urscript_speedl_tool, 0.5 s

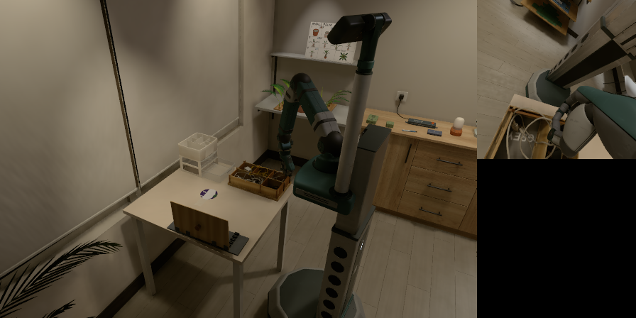R 266 1038 1592, -27 92 28, 51 38 -77, 0, tips 17 40 106, 20 49 107, 7 45 62. Base. Camera 1151, 0 51 86, 100 0 0

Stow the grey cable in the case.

speedl(in_tool([-0.008, -0.041, 0.086, -0.25, -0.06, -0.02]), a=5)
rq_move(255)
set_thumb([0.000, 0.000, 0.000])
set_index([0.000, 0.000, 0.000])
set_middle([0.000, 0.000, 0.000])
set_base([0.000, 0.000, 0.000])
